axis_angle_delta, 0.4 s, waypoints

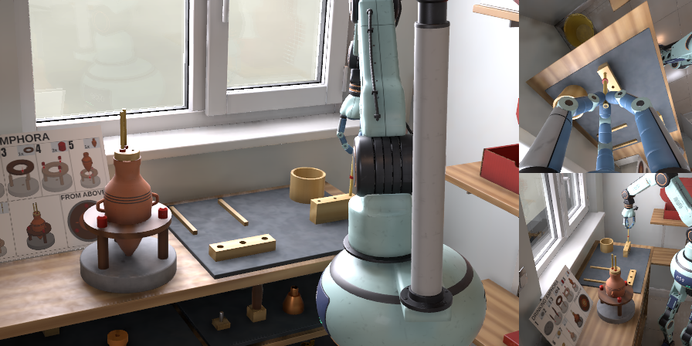R -2 -538 206, 0 1 -100, 48 88 1, 3, tips 0 -9 146, 8 4 146, -9 5 146. Base. Camera 166 1370 830, 4 -94 -35, -100 -6 4

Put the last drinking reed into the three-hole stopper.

position: 0.0 0.0 1.8; gripper: 0.0; thumb: 0.0 0.7 -0.4; index: -1.0 -0.5 -0.6; middle: 0.9 -0.5 -0.6
base: 0.0 0.0 0.0
